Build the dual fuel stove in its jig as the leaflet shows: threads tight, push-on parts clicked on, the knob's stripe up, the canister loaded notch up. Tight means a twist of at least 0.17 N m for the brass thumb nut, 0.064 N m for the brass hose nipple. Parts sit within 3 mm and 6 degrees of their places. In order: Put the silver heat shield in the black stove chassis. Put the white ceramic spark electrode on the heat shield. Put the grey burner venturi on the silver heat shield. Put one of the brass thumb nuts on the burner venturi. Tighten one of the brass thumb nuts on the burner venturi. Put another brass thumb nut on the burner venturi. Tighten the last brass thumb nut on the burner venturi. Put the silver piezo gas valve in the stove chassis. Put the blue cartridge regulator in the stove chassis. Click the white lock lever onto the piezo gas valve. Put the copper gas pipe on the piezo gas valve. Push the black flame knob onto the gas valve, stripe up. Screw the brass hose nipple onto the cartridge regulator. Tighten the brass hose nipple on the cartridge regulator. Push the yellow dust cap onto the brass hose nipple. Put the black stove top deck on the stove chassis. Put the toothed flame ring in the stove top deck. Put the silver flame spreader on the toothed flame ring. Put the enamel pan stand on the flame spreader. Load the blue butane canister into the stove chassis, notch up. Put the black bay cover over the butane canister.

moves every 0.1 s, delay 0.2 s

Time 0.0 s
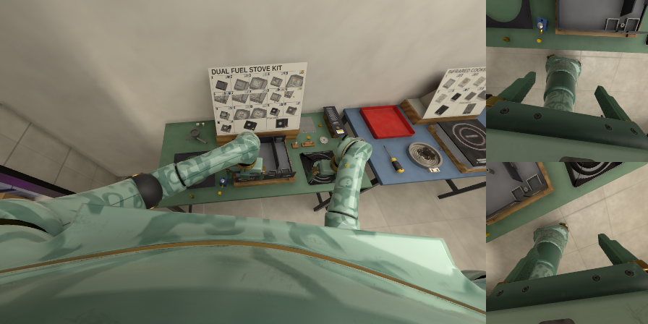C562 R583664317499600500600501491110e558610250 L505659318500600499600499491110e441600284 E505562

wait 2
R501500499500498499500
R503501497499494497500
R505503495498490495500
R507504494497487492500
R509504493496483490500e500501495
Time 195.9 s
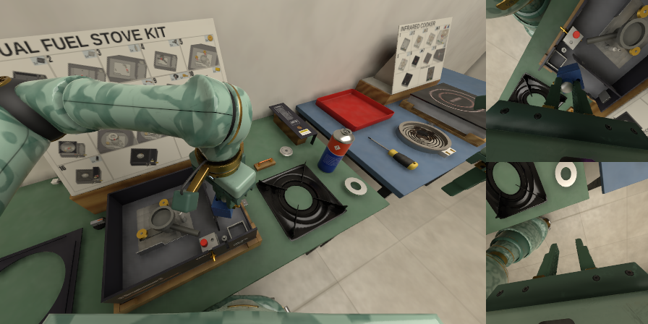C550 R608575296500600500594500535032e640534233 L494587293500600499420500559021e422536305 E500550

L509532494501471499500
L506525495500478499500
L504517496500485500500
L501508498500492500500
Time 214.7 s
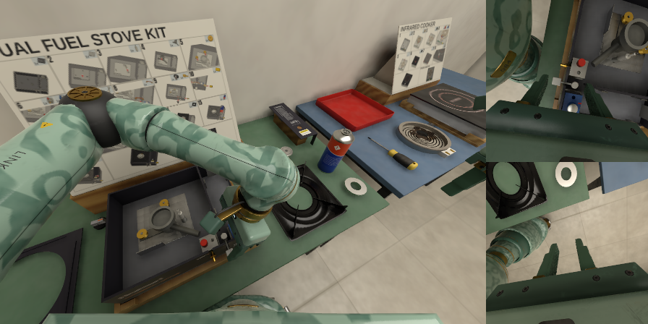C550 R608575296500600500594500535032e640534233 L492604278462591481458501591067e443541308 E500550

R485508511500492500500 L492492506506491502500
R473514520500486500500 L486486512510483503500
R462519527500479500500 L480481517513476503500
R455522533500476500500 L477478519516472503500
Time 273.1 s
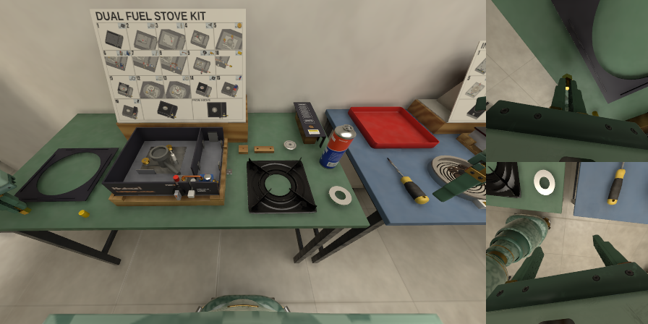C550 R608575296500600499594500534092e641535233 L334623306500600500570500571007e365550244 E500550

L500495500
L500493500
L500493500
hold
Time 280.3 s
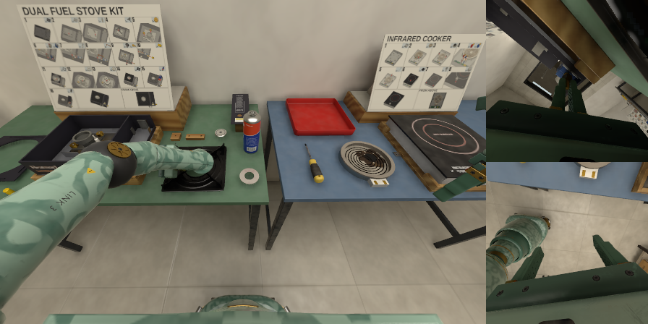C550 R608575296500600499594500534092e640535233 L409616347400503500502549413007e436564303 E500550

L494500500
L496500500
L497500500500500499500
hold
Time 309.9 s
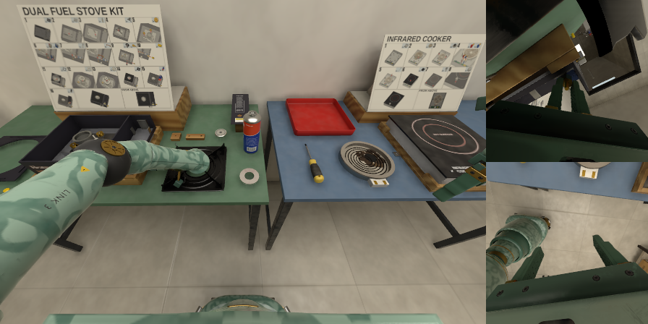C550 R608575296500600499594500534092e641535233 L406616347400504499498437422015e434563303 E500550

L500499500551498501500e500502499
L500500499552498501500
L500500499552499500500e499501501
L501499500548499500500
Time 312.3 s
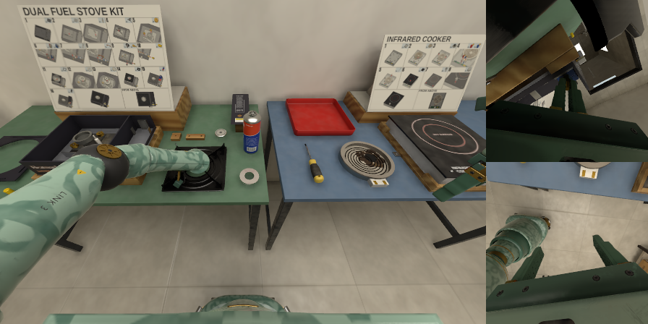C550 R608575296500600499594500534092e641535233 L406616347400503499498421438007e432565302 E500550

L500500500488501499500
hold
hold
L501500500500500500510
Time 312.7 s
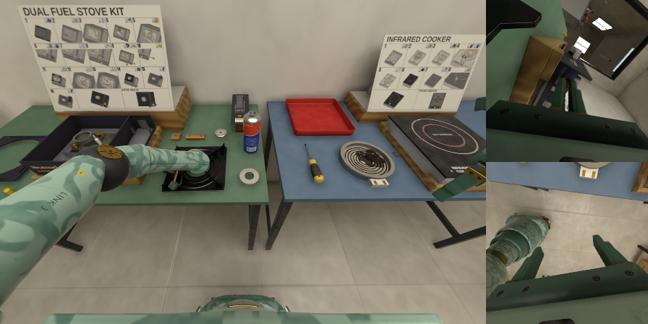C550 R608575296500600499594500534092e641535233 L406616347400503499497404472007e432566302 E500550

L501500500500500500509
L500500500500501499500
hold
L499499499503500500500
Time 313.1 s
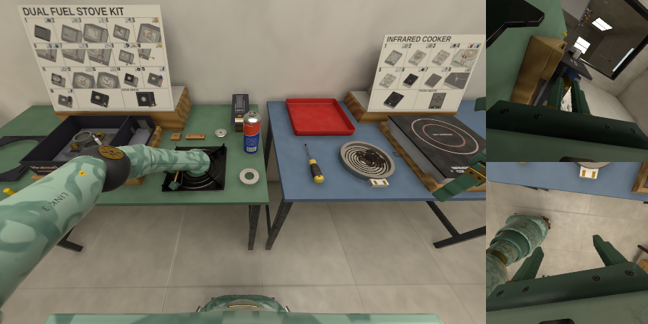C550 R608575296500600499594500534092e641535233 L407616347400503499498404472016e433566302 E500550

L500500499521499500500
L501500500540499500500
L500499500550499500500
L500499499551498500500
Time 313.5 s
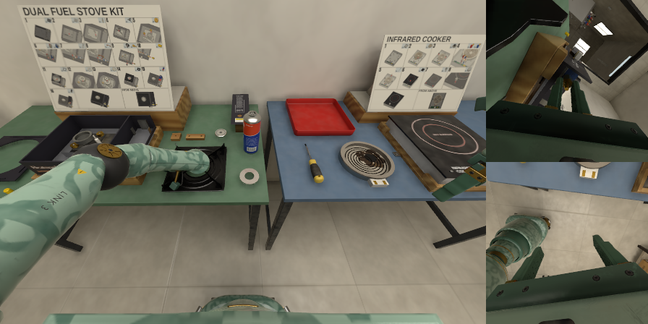C550 R608575296500600499594500534092e641535233 L406617347400503500497412453016e432565302 E500550

L500499500552498500500
L500500500552498500500e504498502
L500500499552498500500e500500500
L500500499551498500500
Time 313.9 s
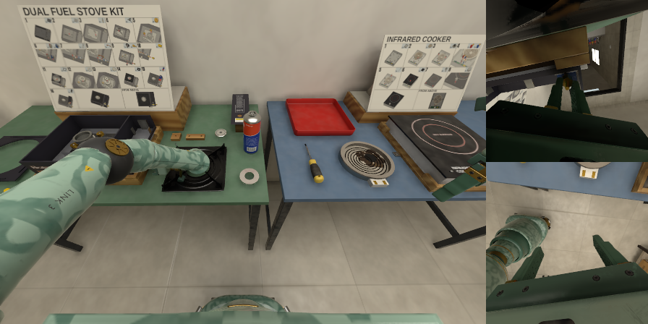C550 R608575296500600499594500534092e640535233 L406616347400503500499476403016e436562304 E500550

L500499500551498500500e500501500
L500499500548499500500
L499499500530499500500
L500499500512499500500
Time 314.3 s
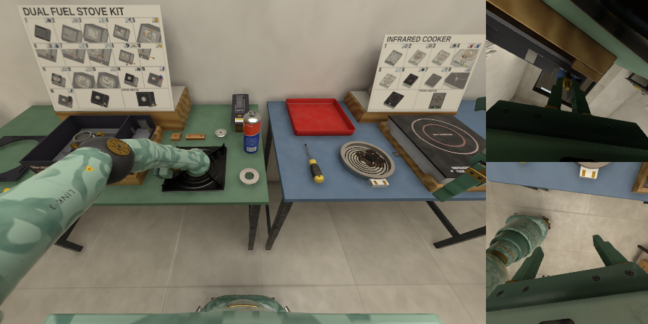C550 R608575296500600499594500534092e640535233 L406616347400504500502547412016e436562304 E500550

hold
hold
L500500499500500500484
hold
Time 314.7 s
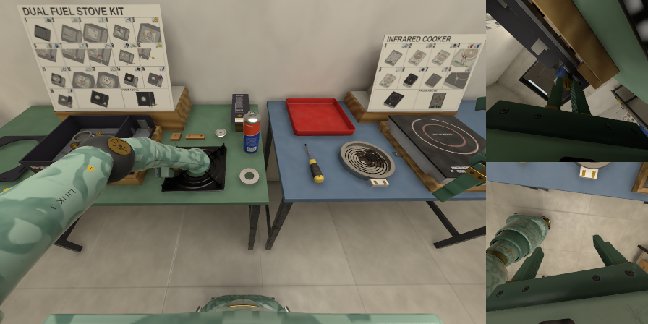C550 R608575296500600499594500534092e641535233 L407616347400504499503556417016e436561304 E500550

hold
hold
L499500499496500500500
L499500499479501500500
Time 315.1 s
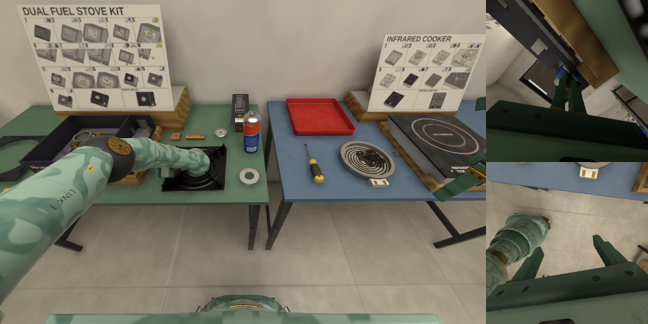C550 R608575296500600499594500534092e641535233 L407616347400503499502556417007e436561304 E500550

L500500500461501500500
L500500500452501499500
L499499499450501499500
L499499499450502500500
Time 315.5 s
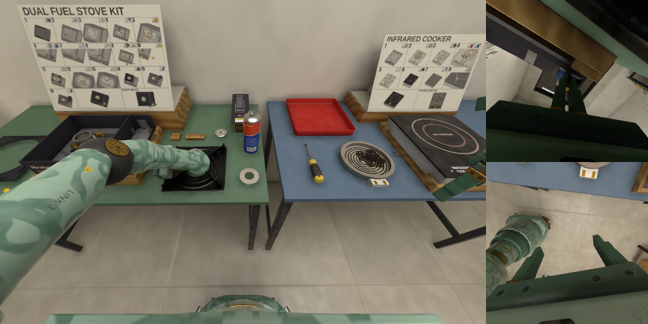C550 R608575296500600499594500534092e641535233 L407616347400503499501512401007e435563303 E500550

L499499500450502500500
L499500500451502500500
L500500500450502500500e498502499
L500500500449502500500e501499501
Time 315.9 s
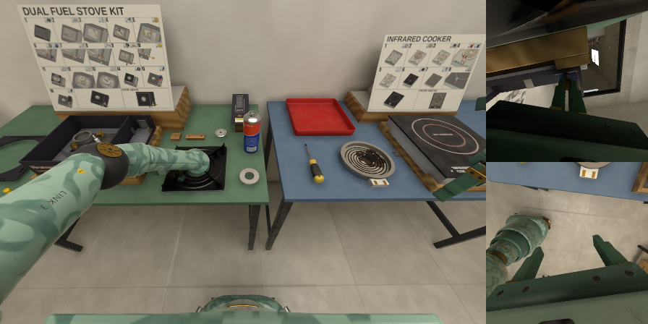C550 R608575296500600499594500534092e641535233 L406616347400503499499443418007e432566302 E500550

L500500500453502499500
L500499500470501499500
hold
hold
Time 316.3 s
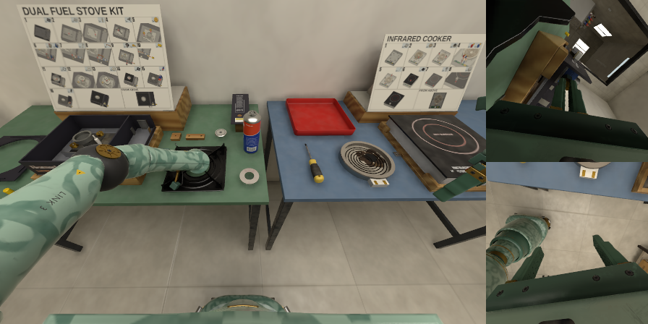C550 R608575296500600499594500534092e641535233 L407616347400503499497406466007e432566302 E500550

hold
L500500500500501500510
L500500500499501500508
hold
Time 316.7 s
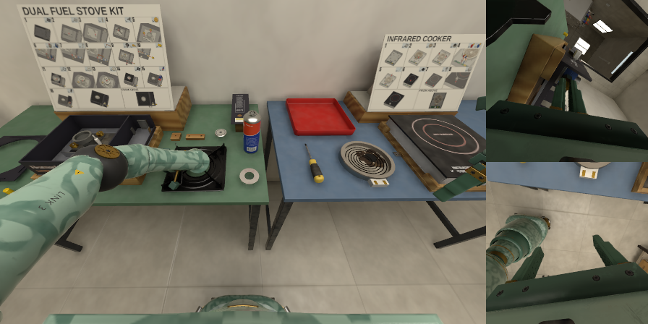C550 R608575296500600499594500534092e641535233 L406616347400503499497406467010e432566302 E500550

hold
L499500499512499500500
L499500499532499500500
L500499500547499500500
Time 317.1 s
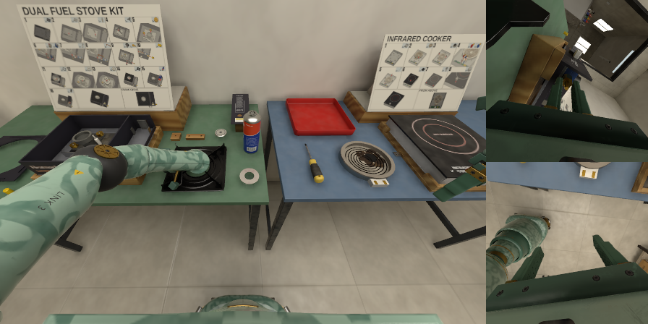C550 R608575296500600499594500534092e641535233 L406616347400503499497407462017e432565302 E500550

L501499500553498500500
L500500499553498500500
L500500500553498500500
L500499500552498500500e503497501
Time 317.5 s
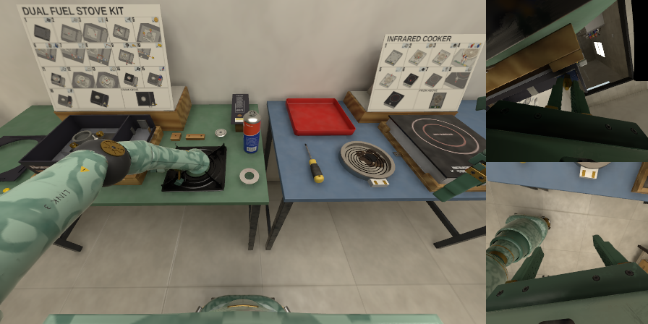C550 R608575296500600499594500534092e641535233 L406616347400503499499447415015e434563303 E500550

L500499500553498500500e499500499
L500500499552499500500
L500500499552499500500e500500500
L500499500541499500500
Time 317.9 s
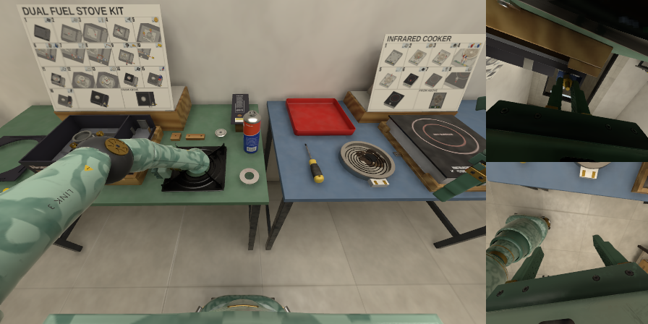C550 R608575296500600499594500534092e641535233 L406616347400503499501521402015e435562304 E500550

L500499499521499500500
hold
hold
hold
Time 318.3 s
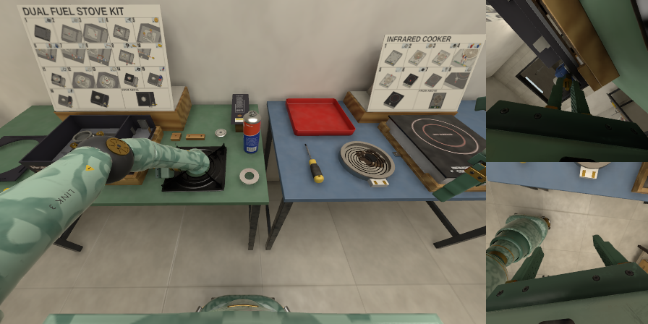C550 R608575296500600499594500534092e641535233 L406616347400503500502563422015e436562304 E500550

L500500500500500500485
hold
hold
hold
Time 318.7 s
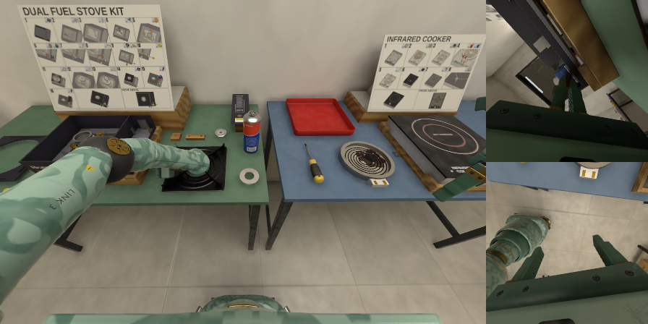C550 R608575296500600499594500534092e641535233 L406616347400503500502563422007e436562304 E500550

L500500499488500500500
L499500499468500499500
L499500499453501499500
L499500499448501499500
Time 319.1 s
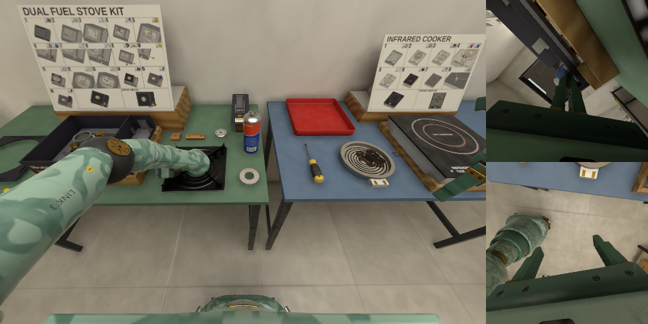C550 R608575296500600499594500534092e640535233 L406616347400503500502546411007e435562304 E500550

L499500499447501499500
L499500499446501500500
L500500499447502500500
L500500499446502500500e498502499
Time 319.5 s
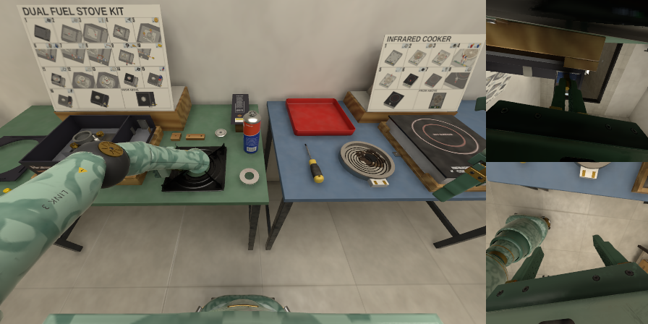C550 R608575296500600499594500534092e641535233 L406616347400504499500482402007e433564303 E500550

L500500499446502500500e500499501
L500500499448502500500e500499501
L500500500459501499500
L500499500479501499500e500498500
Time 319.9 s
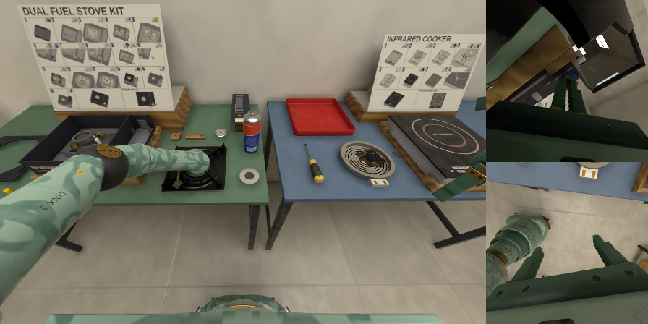C550 R608575296500600499594500534092e640535233 L406616347400503499498418443007e432565302 E500550

hold
hold
hold
L500500500499500500510
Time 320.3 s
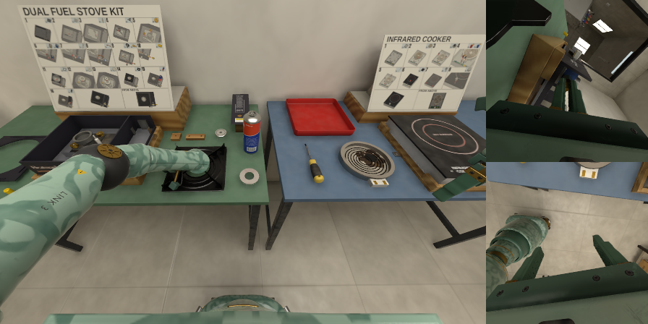C550 R608575296500600499594500534092e641535233 L406616347400503499497406467007e432565302 E500550

L500500500499500500509
hold
hold
L502500499
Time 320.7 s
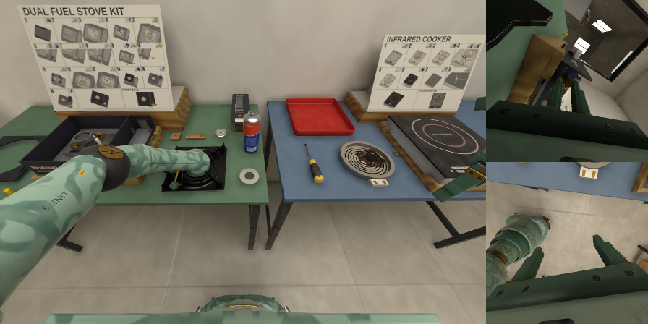C550 R608575296500600499594500534092e641535233 L407616347400503499498405468016e433566302 E500550

L508500500
L513499500
L516499500
L513499500
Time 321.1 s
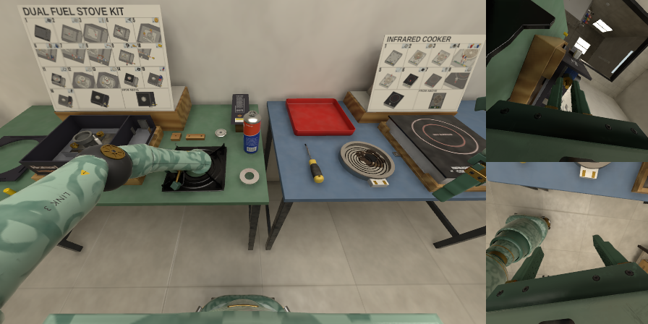C550 R608575296500600499594500534092e641535233 L409617347400503499497405468016e434566302 E500550

hold
hold
hold
L493493501502500499500
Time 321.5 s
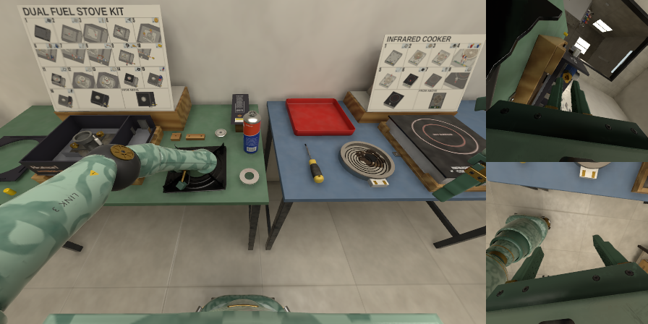C550 R608575296500600499594500534092e641535233 L413616347400503499497405468016e438566302 E500550

L485486503505498498500
L474476506509495496500
L463468506512491495500
L447464503516487495500
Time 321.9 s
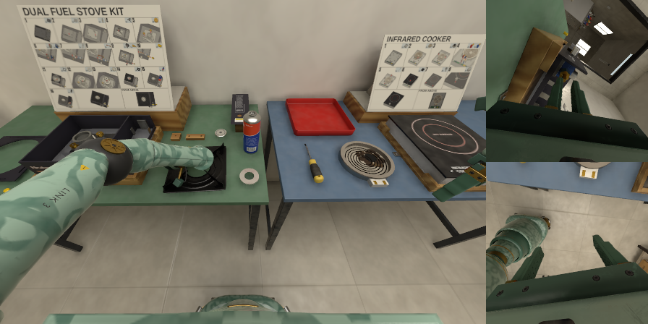C550 R608575296500600499594500534092e640535233 L410613348400506498496407464016e435563303 E500550

L496502501500500499500 B500500500
hold
hold
hold
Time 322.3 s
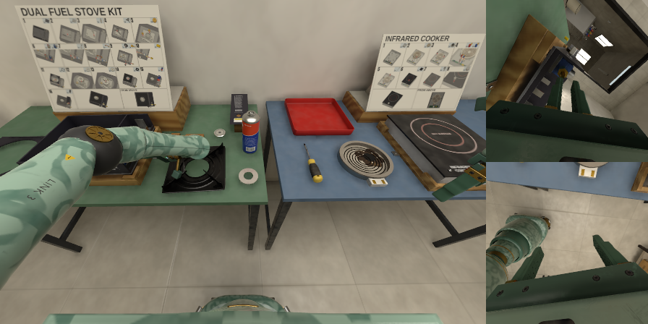C550 R609575296500600499594500534092e641535232 L409609348401512492492410458016e432557305 E500550

hold
L500499500
L498494500501500500500
L495486501502500500500
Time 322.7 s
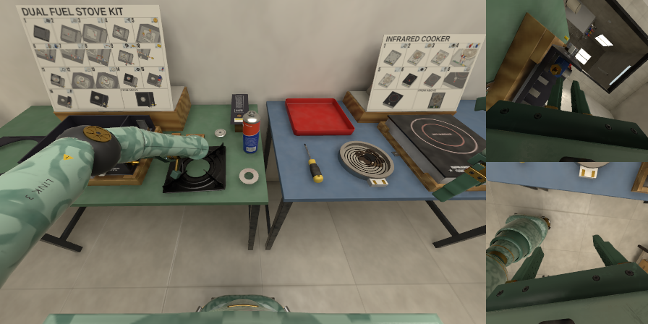C550 R608575296500600499594500534092e640535233 L407609348401511493493410458016e431557305 E500550

L489476504504498499500
L481471506506496497500
L471471506509494496500
L463473504510492495500
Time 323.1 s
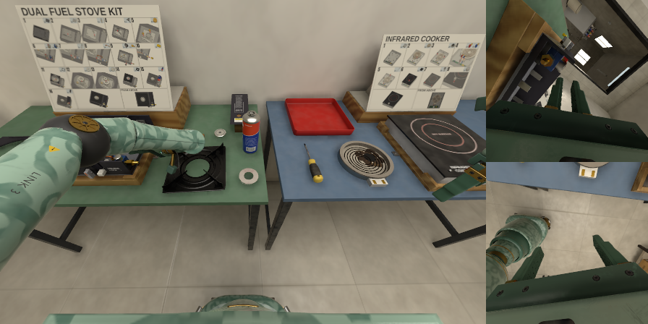C550 R608575296500600499594500534092e640535233 L404602350401513492493412454016e429551306 E500550

L458478498512490495500
L457484492513489494500
L456489485515489492500
L458494478516490491500
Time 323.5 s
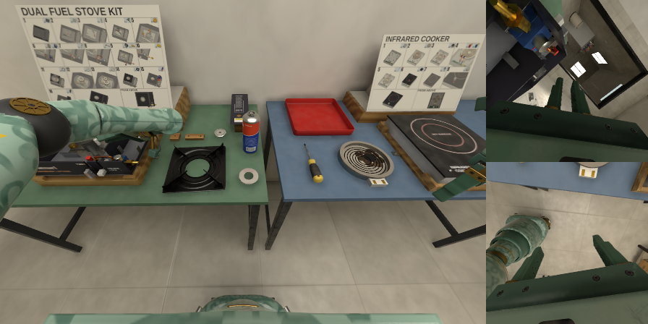C550 R608575296500600499594500534092e641535233 L388592350404522482493420440016e417543304 E500550

L460499471517490490500
L465503467517490490500e451489467
L473505464518487489500
L481505464518483488500
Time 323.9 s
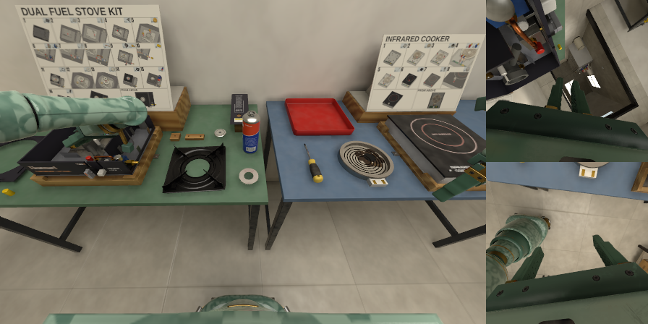C550 R608575296500600499594500534092e641535233 L371590341411539476494438422016e399536295 E500550

L491504465517478488500
L499504467516474489500
L507503471515472490500
L512502474513471491500
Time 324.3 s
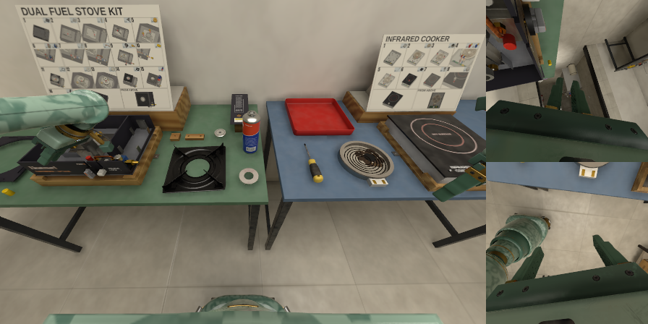C550 R609575296500600499594500534092e641535233 L365592326427560467508460409016e383532282 E500550

L515499476513470492500
L517497477513470493500
L520494478514470493500
L521491479514470494500
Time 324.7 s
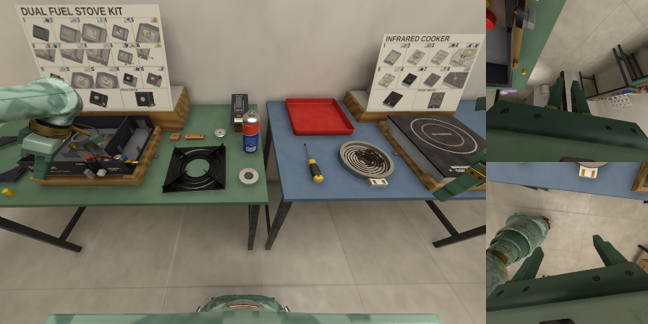C550 R608575296500600499594500534092e641535233 L370592315452576456542477412016e378527274 E500550

L523487480515470494500e483500468
L525484480516472494500
L526481478518474494500
L528479477520476493500
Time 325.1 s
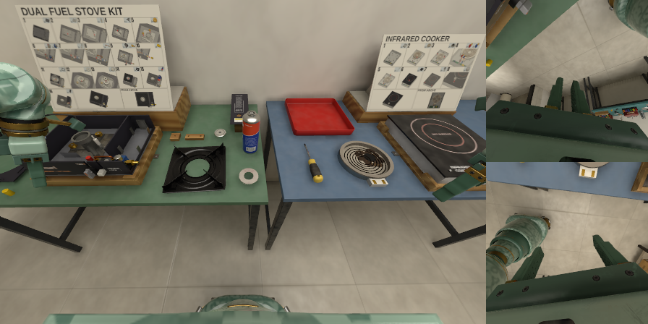C550 R608575296500600499594500534092e641535233 L379588307477589460574489434016e372525263 E500550

L529478478521479492500
L527479480521484493500
L520484485516489495500
L513489490511494496500
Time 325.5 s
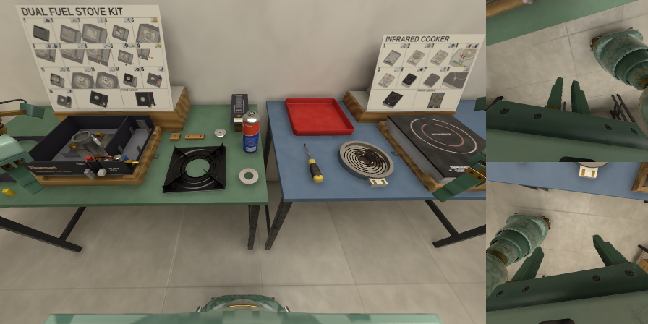C550 R608575296500600499594500534092e641535233 L390579298496599485591498459016e364531243 E500550

L507494495505497498500
hold
hold
hold
